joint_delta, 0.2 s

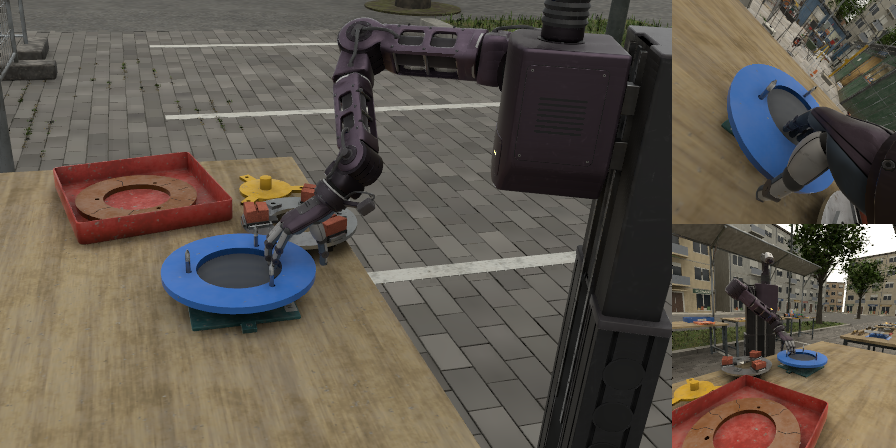R joints 92 18 -128 118 24 -59 106, 433 33 64, 6 2 -100, 89 44 6, 78, tips 12 -6 104, 17 84 106, 3 84 106, -11 85 102, -23 82 89. Torso joints 736. Base. Camera 200 1108 651, 14 -90 -42, -98 -17 4

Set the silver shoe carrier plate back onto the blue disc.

R522506509517523497492494t500503501i500497500m500498500r500498500l500500500 B500500500
